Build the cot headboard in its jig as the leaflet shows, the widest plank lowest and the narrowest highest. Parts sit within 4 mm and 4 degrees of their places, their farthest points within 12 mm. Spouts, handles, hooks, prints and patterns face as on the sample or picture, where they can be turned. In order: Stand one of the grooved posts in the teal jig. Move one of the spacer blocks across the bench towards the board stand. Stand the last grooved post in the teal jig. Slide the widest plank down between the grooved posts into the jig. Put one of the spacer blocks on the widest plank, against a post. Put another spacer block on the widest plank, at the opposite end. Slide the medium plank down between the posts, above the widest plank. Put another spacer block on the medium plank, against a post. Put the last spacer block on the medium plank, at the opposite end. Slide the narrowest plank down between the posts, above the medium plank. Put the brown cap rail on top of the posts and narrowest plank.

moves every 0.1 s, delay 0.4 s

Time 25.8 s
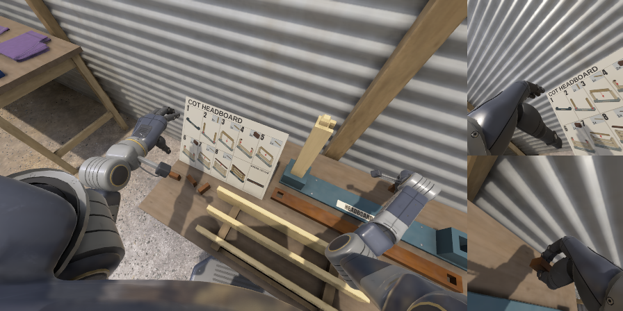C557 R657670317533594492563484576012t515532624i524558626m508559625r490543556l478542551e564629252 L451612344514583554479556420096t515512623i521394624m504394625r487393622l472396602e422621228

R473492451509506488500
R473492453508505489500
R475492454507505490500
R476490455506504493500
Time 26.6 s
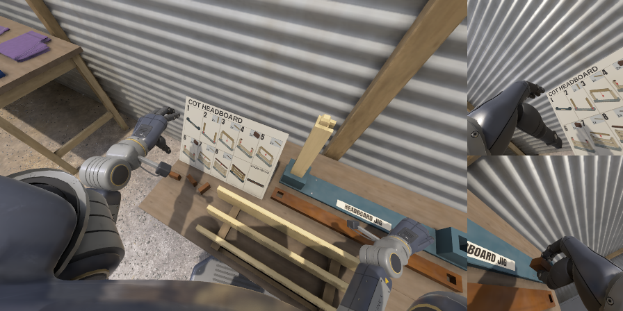C557 R636661275563578504563446556012t515532624i524558626m508559625r490543556l478542551e534625203 L451612344514583554479556420096t515512623i521394624m504394625r487393622l472396602e423622229

R496477456493493509500e534443433
R499481466493493509500e533447449
R499489478494495507500e526459468
R499494484495497506500e521467479
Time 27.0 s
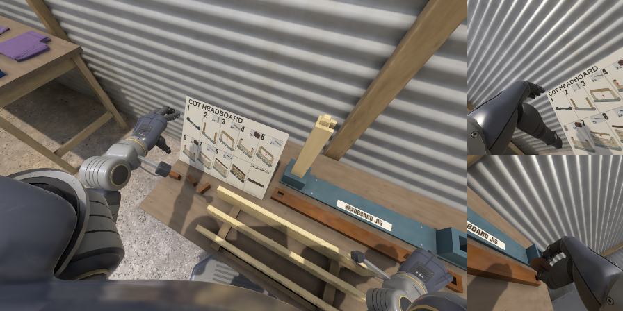C557 R630653254560580505562450560012t515531624i524558626m508559625r490543556l478542551e532608179 L451612344514583554479556420096t515512623i521394624m504394625r487393622l472396602e423622229

R499495485495497506500e512474486
R499496486495496505500e500485494
R499503491494495507500e501495497
R498513497493493510500e514500499
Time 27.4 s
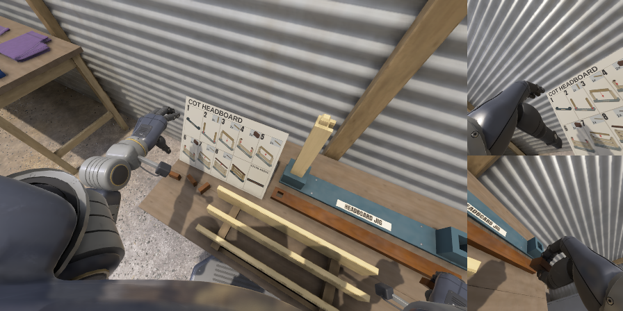C557 R629647243551586502561462569012t515532624i524558626m508559625r490543556l478542551e542592165 L451612344514583555479556420096t515512623i521394624m504394625r487393622l472396602e423622229

R498526507491491512500e526511502
R498539518490490512500e533527511
R498544521491492511500e528534517
R498542516494494509500e523527516
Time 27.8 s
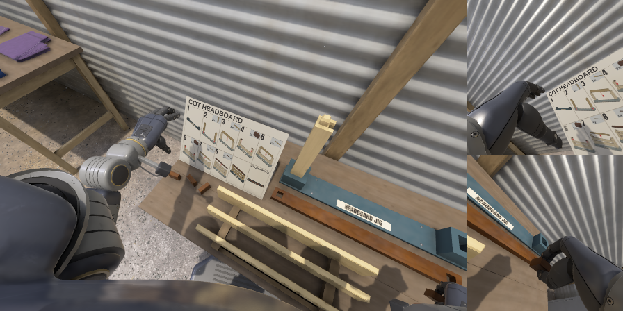C557 R629647238542591498559474576012t515532624i524558626m508559625r490543556l478542551e545584161 L451612344514583555479556420096t515512623i521394624m504394625r487393622l472396602e423622229

R498534509496496506500
R499524504498498503500
R500513501499499501500
hold
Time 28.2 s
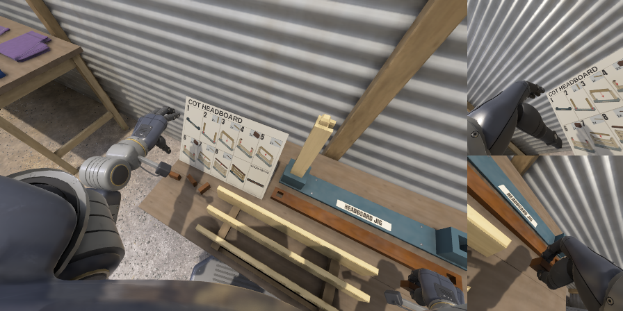C557 R627667245525596489551497586012t515532624i524558626m508559625r490543556l478542551e559596166 L451612344514583554479556420096t515512623i521394624m504394625r487393622l472396602e423622229

hold
hold
R500500500502500498500
R500502500503500497500
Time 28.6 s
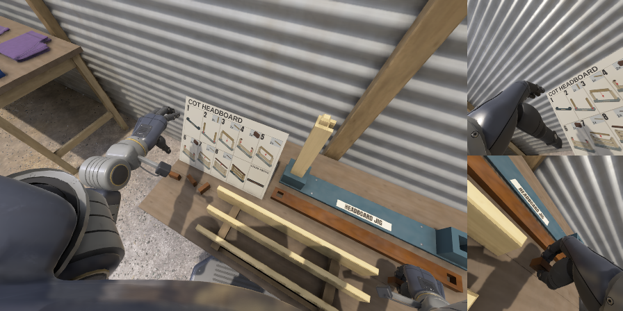C557 R627673246522597487549500587012t515532624i524558626m508559625r490543556l478542551e563599168 L451612344514583554479556420096t515512623i521394624m504394625r487393622l472396602e423622229

R500512500503500498500
R500521500
R500520500
R500514500
R499507500t505527489
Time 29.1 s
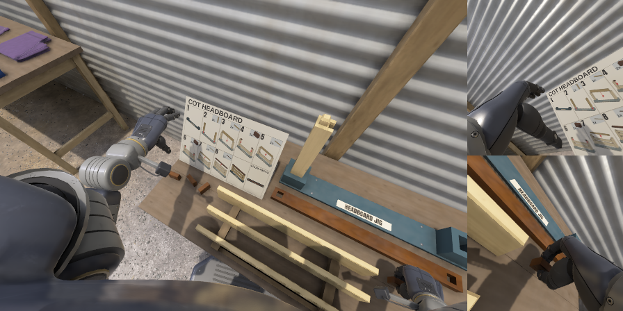C557 R627674246525596490549496587012t515532624i524558626m508559625r490543556l478542551e561599168 L451612344514583554479556420096t515512623i521394624m504394625r487393622l472396602e423622229

hold
hold
hold
Rt502514495i499493497m498493497
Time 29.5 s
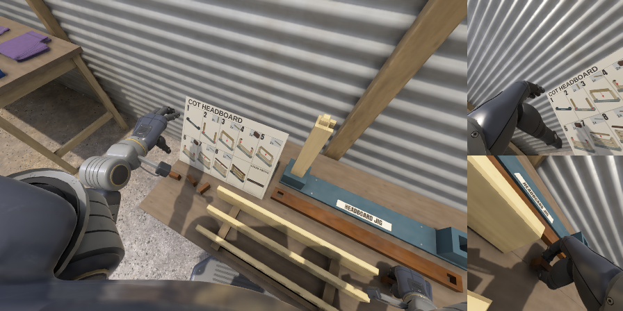C557 R627682246525596491549495587012t515531624i524558626m508559625r490543556l478542551e560603170 L451612344514583554479556420096t515512623i521394624m504394625r487393622l472396602e423622229

Rt499500500i500499500m500499500
Rt500499500i500501500m500501500
Rt500498500i500503500m501503500
Rt501497500i500504500m501504500
Rt500496500i500507500m500506500r500499502l500499501
Rt500498500i500505500m499504500r500498504l501498505
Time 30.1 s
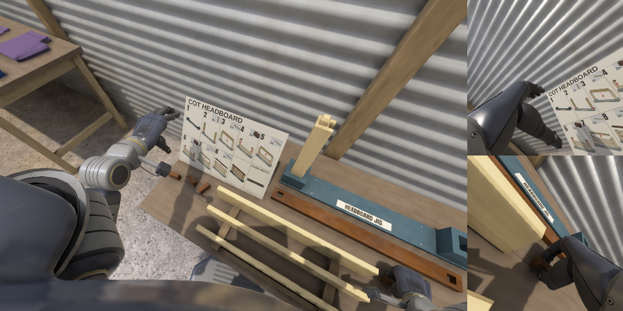C557 R627682247525596491549495587015t515529624i524560626m507560626r490543556l478542551e560603170 L451612344514583554479556420096t515512623i521394624m504394625r487393622l472396602e423622229

Rt500501500i500502499r500499503l500499503
R500492500t500498501i500504500m499504500r500499506l501498503
R500480501500501500500l501498503
R498467504502501499500t500497500i500503500r500499505
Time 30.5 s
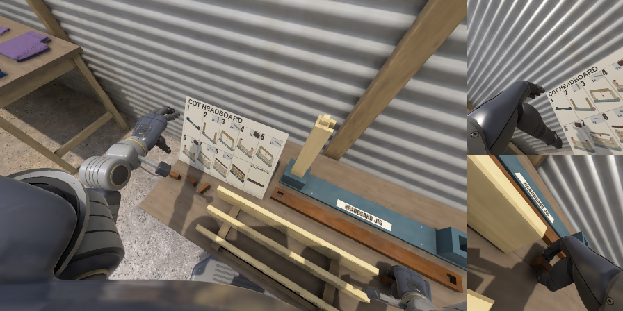C557 R627682246525596491549495587024t515526624i524565626m508565626r490542557l478541552e560603171 L451612344514583554479556420096t515512623i521394624m504394625r487393622l472396602e423622229

R495457510504502499500r500500502
R490453516506503499500r500500502l500500501
R486454523508503498500l500500501
R485456527510503497500
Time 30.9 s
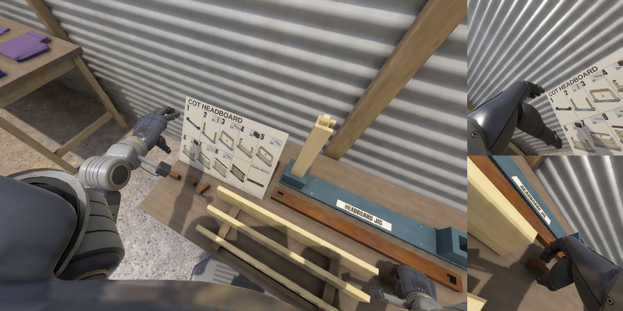C557 R626674247526596492549494587030t515524625i524570626m507569626r490540564l479538557e559600169 L451612344514583554479556420096t515512623i521394624m504394625r487393622l472396602e423622229

R484457529510504497500l500501501
R484459530510504498500
R483460531510504498500
R482462532510504498500
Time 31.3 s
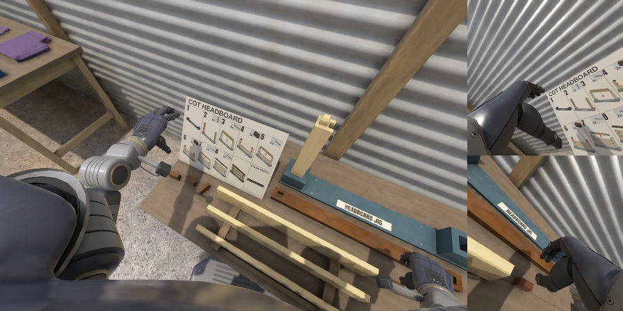C557 R621654257528596502553482583031t515524624i524570625m507570626r490540566l479538558e551602169 L451612344514583554479556420096t515512623i521394624m504394625r487393622l472396602e423622229

R481464534510504498500
R480467536510504498500
R480469537510504497500
R479471539510504497500
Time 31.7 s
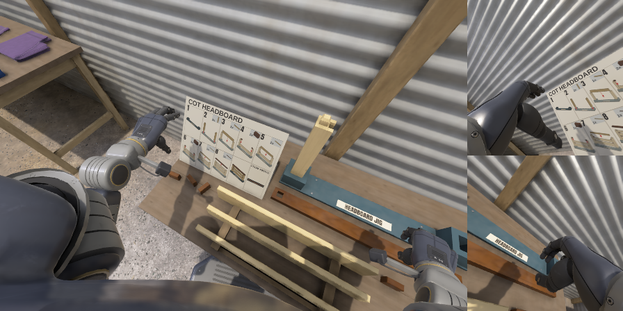C557 R614636271532593515557468576031t515524624i524570625m507570626r490540566l478539559e543611178 L451612344514583554479556420096t515512623i521394624m504394625r487393622l472396602e423622229

R478474540510504498500
R479478539510503498500
R481483536509503498500
R484487528507502498500
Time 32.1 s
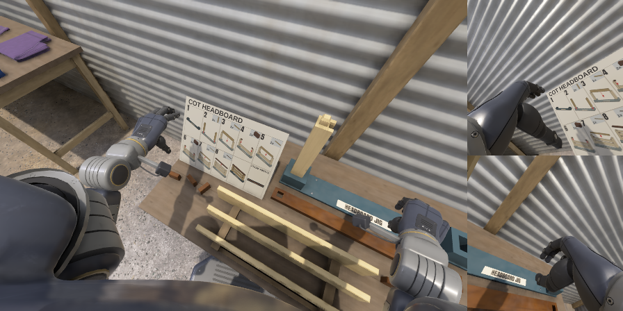C557 R606624286537590525560457567031t515524624i524570625m507570626r490540566l478539559e541619189 L451612344514583554479556420096t515512623i521394624m504394625r487393622l472396602e423622229

R489491519504502498500
R493495511502501499500
hold
R500499499
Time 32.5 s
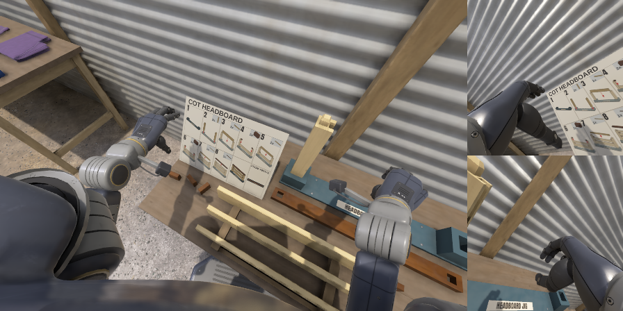C557 R597614304541584536562445556031t515524624i524570625m507570626r490540566l478539559e548628205 L451612344514583554479556420096t515512623i521394624m504394625r487393622l472396602e423622229

hold
hold
hold
hold
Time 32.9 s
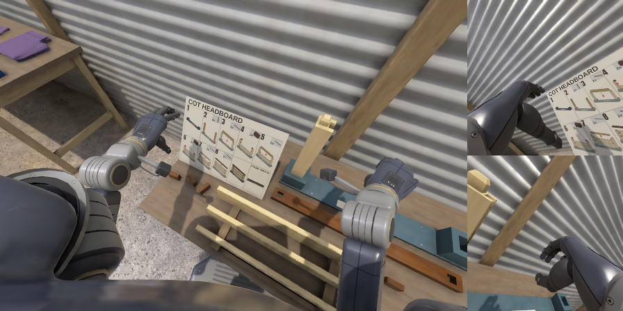C557 R595612307543583537562444555031t515524624i524570625m507570626r490540566l478539559e550630209 L451612344514583554479556420096t515512623i521394624m504394625r487393622l472396602e423622229

R501501500
hold
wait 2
R500498499 L500498499
R500494499e502494498 L500495499e500494500
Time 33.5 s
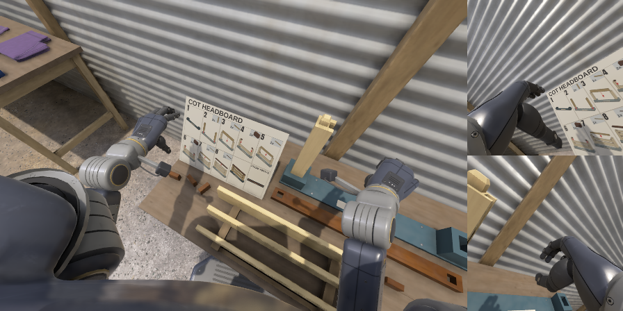C557 R595613307542583537562444555031t515524624i524570625m507570626r490540566l478539559e550630209 L451612344514583554479556420096t515512623i521394624m504394625r487393622l472396602e423622229

R500489499e502488497 L500489499e499488499
R500485499e500483498 L500484499e499483499
R500481499e499481499 L500480499e500481501
R500476499e500480502 L500476499e501481503
R500473499e501481505 L501473499e502482505
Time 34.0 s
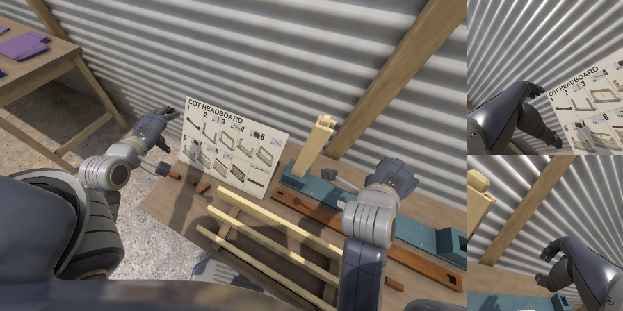C557 R595612307542583537562444555031t515524624i524570625m507570626r490540566l478539559e550629209 L451612344514583554479556420096t515512623i521394624m504394625r487393622l472396602e423621229

R500476499e501480502 L501476499e501481503
R500479499e500479499 L500479499e500479500
R500480499e500479499 L499480499e499479499
R500479499e500480500 L499479499e500480500
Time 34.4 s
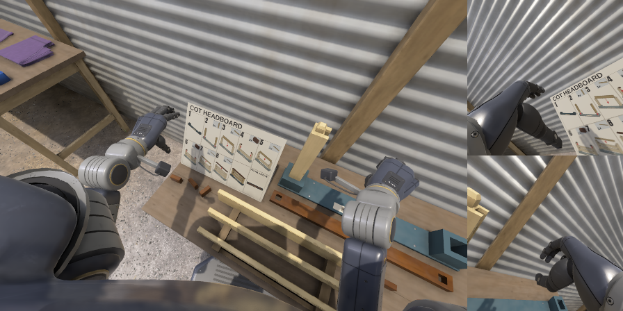C557 R595612307543583537562444555031t515524624i524570625m507570626r490540566l478539559e550629210 L451611344514583554479556420096t515512623i521394624m504394625r487393622l472396602e423621230

R500478499e500480501 L500479499e500480501
R500479499e500479499 L501480499e500480500
R500480500e500479499 L500479499e500479500
R500479499e500479499 L500479499e500479500
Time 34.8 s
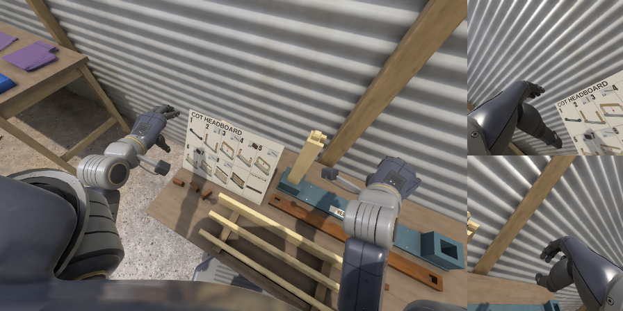C557 R595611307542583537562444555031t515524624i524570625m507570626r490540566l478539559e550629210 L451611344514583554479556420096t515512623i521394624m504394625r487393622l472396602e423621230

R500478499e500479500 L500479499e500479500
R500479499e500479499 L500479499e500479500
R500480499e499479498 L500479499e499479500
R500479499e499479499 L500479499e500480500
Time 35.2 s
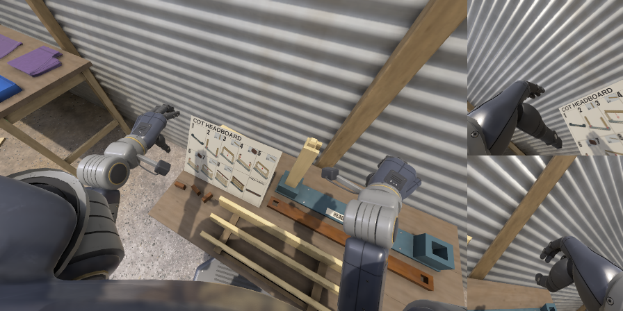C557 R595611307542583537562444555031t515524624i524570625m507570626r490540566l478539559e550629210 L451611344514583554479556420096t515512623i521394624m504394625r487393622l472396602e423621230

R501479499e500479499 L500479499e500479500
R501479499e500479499 L500478499e500479500
R500479499e500479499 L500479499e499479500
R500480499e500479498 L500480499e499479499
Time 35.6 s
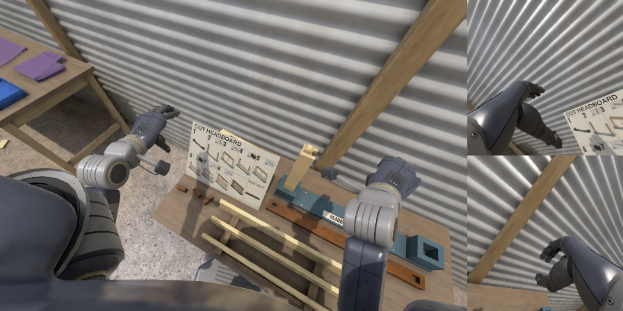C557 R595611307542583537562444555031t515524624i524570625m507570626r490540566l478539559e550629210 L451611344514583554479556420096t515512623i521394624m504394625r487393622l472396602e423621230

R500483499e499478495 L500483499e498477497
R500488499e499480494 L500488499e498480495
R500494499e499489496 L500493499e499489497
Re500498499 Le500498500
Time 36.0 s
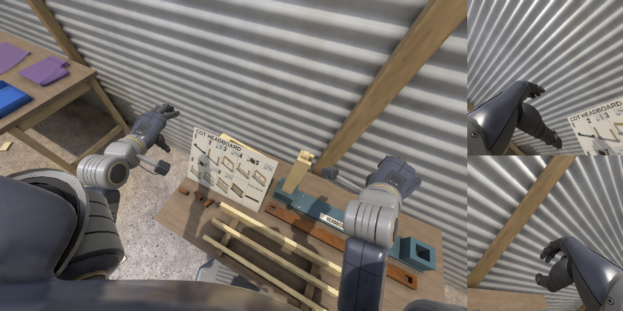C557 R595611307542583537562444555031t515524624i524570625m507570626r490540566l478539559e550630210 L451611344514583554479556420096t515512623i521394624m504394625r487393622l472396602e423622230

hold
L501499499
hold
hold
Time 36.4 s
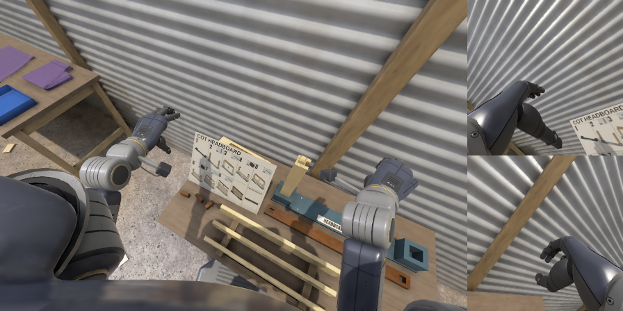C557 R595613307542583537562444555031t515524624i524570625m507570626r490540566l478539559e550630209 L451613344514583554479556420096t515512623i521394624m504394625r487393622l472396602e423621229

B497502497
B490507488
B480515475
B470523463
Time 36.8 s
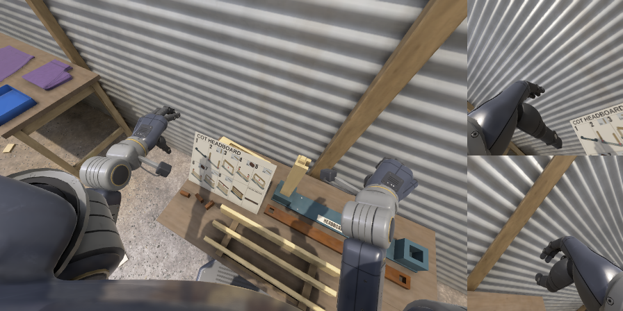C557 R595613307542583537562444555031t515524624i524570625m507570626r490540566l478539559e550630209 L451613344514583554479556420096t515512623i521394624m504394625r487393622l472396602e423622229

B461530454
R494496495 B455535447
B452538442
B452538441
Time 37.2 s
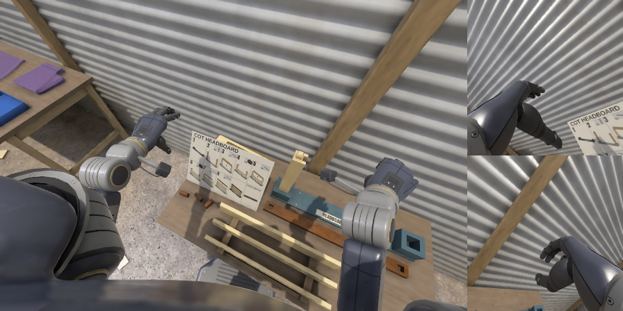C557 R595614306542583536562444555031t515524624i524570625m507570626r490540566l478539559e550629209 L450612343514583554479556420096t515512623i521394624m504394625r487393622l472396602e422621227

B454536443
R501501503500500500500 B458533448
B464528456
B472522466
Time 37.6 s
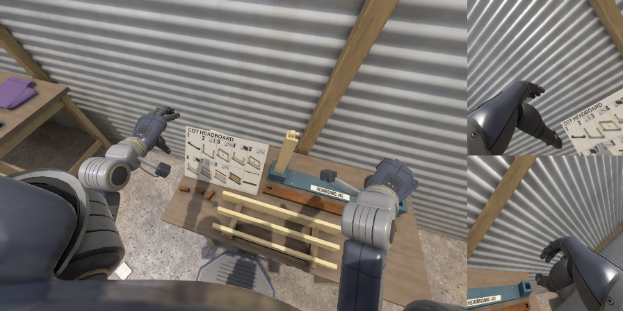C556 R595613307542583537562444555031t515524624i524570625m507570626r490540566l478539559e553630213 L451612344514583555479556420096t515512623i521394624m504394625r487393622l472396602e425621230

B482514478
B492506490
R505502504 B498502495
B498505492
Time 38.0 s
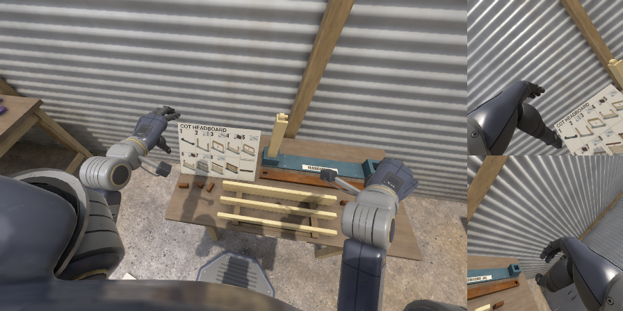C556 R596612307543582537562443555031t515524624i524570625m507570626r490540566l478539559e553630211 L451612344514583555480556420096t515512623i521394624m504394625r487393622l472396602e425622230

B496511485
B493516478
B490521471
B488526464
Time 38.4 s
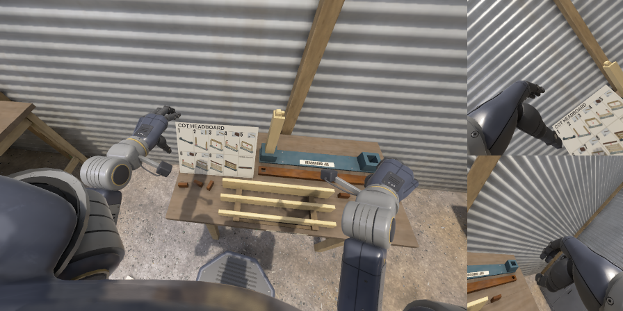C557 R595613307542583537562444555031t515524624i524570625m507570626r490540566l478539559e549630208 L451612344514583554479556420096t515512623i521394624m504394625r487393622l472396602e422622229

B487531458
B486534453
B485538447
B484542442
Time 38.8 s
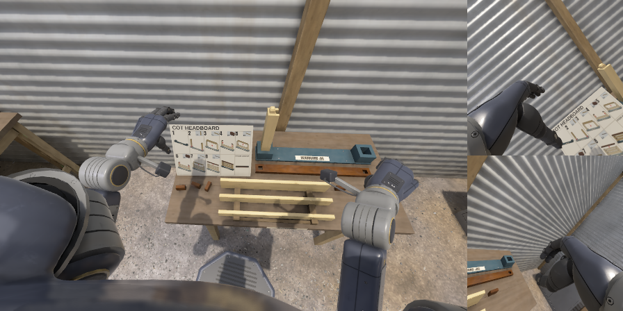C557 R595613307542583537562444555031t515524624i524570625m507570626r490540566l478539559e550630208 L450612344514583555479556420096t515512623i521394624m504394625r487393622l472396602e422621229

B483545437
B482548433
B480551430
B479554426
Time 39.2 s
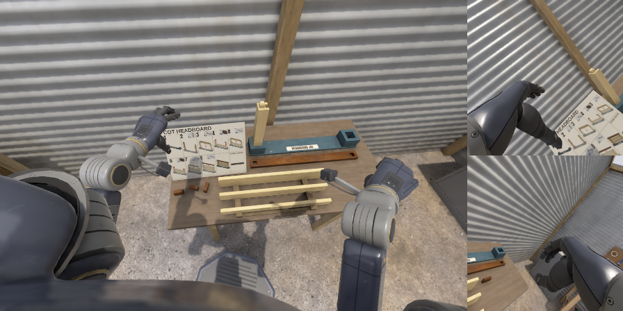C557 R595613307542583537562444555031t515524624i524570625m507570626r490540566l478539559e549630208 L450612344514583554479556420096t515512623i521394624m504394625r487393622l472396602e422622229

B479556423
B479558420
B478559419
B478560418
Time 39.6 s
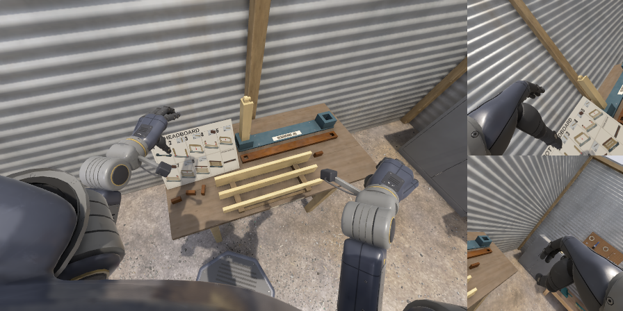C557 R595613307542583537562444555031t515524624i524570625m507570626r490540566l478539559e549630209 L451612344514583554479556420096t515512623i521394624m504394625r487393622l472396602e422622229

B478561417
B478561416
B478560417
B478559419
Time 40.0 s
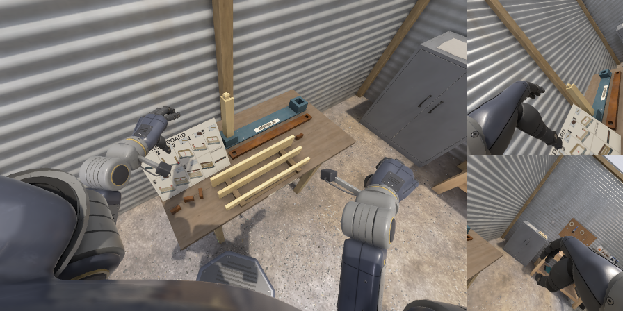C557 R595613307542583537562444555031t515524624i524570625m507570626r490540566l478539559e554630211 L451612344514583554479556420096t515512623i521394624m504394625r487393622l472396602e426622228

B478558420
B479557422
B480555424
B480552428
